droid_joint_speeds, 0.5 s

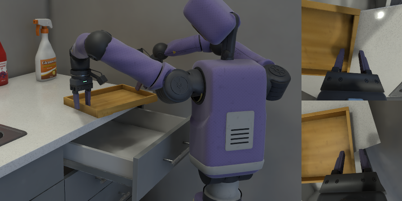R joints 123 -12 -121 62 -69 48 40, 470 139 953, 44 25 -86, 50 -86 0, 36. L joints -14 122 1 87 125 -74 28, 330 391 938, -6 -3 -100, -50 86 0, 36. Torso joints 288. Camera -925 551 1355, 91 -29 -30, -29 -95 4

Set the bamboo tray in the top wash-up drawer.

[-0.15, 0.00, 0.07, -0.04, -0.19, 0.02, 0.05, 1.00, -0.55, 0.12, 0.28, -0.53, 0.31, -0.34, -0.30, 1.00, 0.002]
